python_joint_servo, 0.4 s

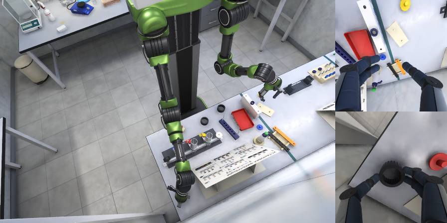R joints 13 37 48 -25 -52 -139, 711 -408 32, 0 0 -100, -71 71 0, 48, tips 0 -32 145, 12 33 146, -12 33 146. L joints 5 -3 135 -38 -98 -129, 449 324 213, 19 6 -98, 34 93 12, 48, tips 0 33 145, 12 -32 147, -12 -32 146. Torso joints 658. Base. Camera 797 -407 1218, -48 11 -87, 41 91 -10
right.servo_j([0.233, 0.648, 0.837, -0.437, -0.911, -2.423])
right.gripper.move(0.048)
right.move_thumb(0.000, -0.032, 0.145)
right.move_index(0.012, 0.033, 0.146)
right.move_middle(-0.012, 0.033, 0.146)
left.servo_j([0.084, -0.051, 2.353, -0.659, -1.704, -2.255])
left.gripper.move(0.048)
left.move_thumb(0.000, 0.033, 0.145)
left.move_index(0.012, -0.032, 0.147)
left.move_middle(-0.012, -0.032, 0.146)
torso.move(0.658)
base.move(0.000, 0.000, 0.000)

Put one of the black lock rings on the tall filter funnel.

right.servo_j([0.262, 0.507, 1.238, -0.363, -1.144, -2.563])
right.gripper.move(0.033)
right.move_thumb(0.000, -0.020, 0.142)
right.move_index(0.012, 0.022, 0.144)
right.move_middle(-0.012, 0.022, 0.145)
left.servo_j([0.084, -0.052, 2.355, -0.659, -1.704, -2.255])
left.move_thumb(0.000, 0.034, 0.145)
left.move_middle(-0.012, -0.033, 0.146)
